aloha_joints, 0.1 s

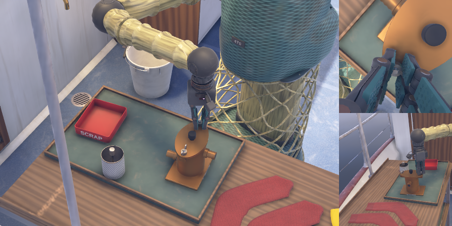R joints 97 10 102 94 98 102 -138, 659 187 1011, -1 1 -100, 69 -72 -1, 13. Torso joints 516. Camera 1635 904 2259, -53 -46 -71, -66 75 1
[1.691, 0.179, 1.777, 1.635, 1.713, 1.779, -2.417, 0.11, 0.516]

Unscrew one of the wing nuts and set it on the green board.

[1.670, 0.175, 1.797, 1.638, 1.690, 1.805, -2.849, 0.00, 0.518]
